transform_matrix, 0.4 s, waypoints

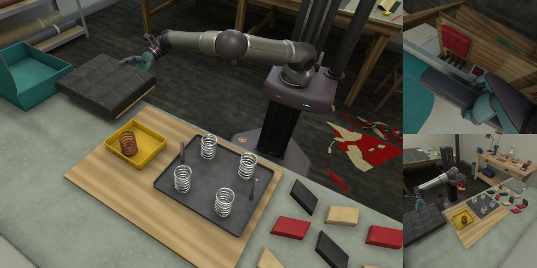R 403 -626 62, 90 -36 24, 22 -10 -97, 45, tips 15 19 124, 21 79 125, 4 79 125, -12 79 122, -28 75 109. Base. Camera 1114 38 689, -63 -27 -73, -43 90 4
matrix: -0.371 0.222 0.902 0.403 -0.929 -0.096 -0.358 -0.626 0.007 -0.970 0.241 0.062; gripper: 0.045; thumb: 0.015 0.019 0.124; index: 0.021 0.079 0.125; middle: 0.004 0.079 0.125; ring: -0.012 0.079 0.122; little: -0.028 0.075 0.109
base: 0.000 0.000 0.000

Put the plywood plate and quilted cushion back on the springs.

matrix: -0.371 0.243 0.896 0.407 -0.928 -0.096 -0.359 -0.615 -0.001 -0.965 0.262 0.075; gripper: 0.031; thumb: 0.019 0.059 0.109; index: 0.020 0.053 0.119; middle: 0.004 0.065 0.122; ring: -0.013 0.071 0.121; little: -0.029 0.072 0.109
